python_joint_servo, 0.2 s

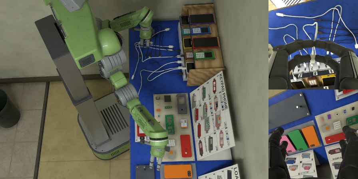R joints 88 -19 80 53 63 -151 -70, 98 -601 1007, 0 0 -100, 70 71 0, 126, tips 18 -74 147, 18 74 147, -18 74 147, -18 -74 147. L joints -28 -36 81 69 116 152 15, 381 37 988, 0 0 -100, 64 77 1, 0, tips 18 7 130, 18 -5 130, -18 -12 130, -18 11 130. Torso joints 789. Base. Camera -124 -968 2527, 17 44 -88, 88 -47 -6
right.servo_j([1.528, -0.339, 1.404, 0.926, 1.094, -2.635, -1.226])
right.gripper.move(0.126)
right.move_thumb(0.018, -0.074, 0.147)
right.move_index(0.018, 0.074, 0.147)
right.move_middle(-0.018, 0.074, 0.147)
right.move_ring(-0.018, -0.074, 0.147)
left.servo_j([-0.491, -0.628, 1.417, 1.205, 2.033, 2.646, 0.260])
left.gripper.move(0.000)
left.move_thumb(0.018, 0.007, 0.130)
left.move_index(0.018, -0.005, 0.130)
left.move_middle(-0.018, -0.012, 0.130)
left.move_ring(-0.018, 0.011, 0.130)
torso.move(0.789)
base.move(0.000, 0.000, 0.000)

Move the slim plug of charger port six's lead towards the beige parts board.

right.servo_j([1.529, -0.340, 1.405, 0.927, 1.095, -2.635, -1.226])
left.servo_j([-0.581, -0.659, 1.420, 1.212, 2.090, 2.589, 0.096])
left.move_thumb(0.018, 0.001, 0.126)
left.move_index(0.018, 0.005, 0.123)
left.move_middle(-0.018, -0.002, 0.125)
left.move_ring(-0.018, 0.002, 0.125)
